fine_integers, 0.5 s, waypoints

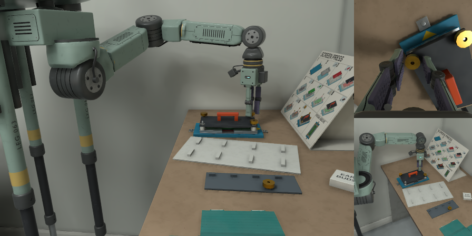R 645 359 66, 0 0 -100, -24 -97 0, 32. Base. Camera 762 -627 339, -36 89 -29, 93 36 -4
64490,35906,6562,-31181,3720,-15,3219,0,0,0

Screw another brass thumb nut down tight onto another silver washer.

64514,35901,6564,-30139,8828,-18,1679,3,-4,2
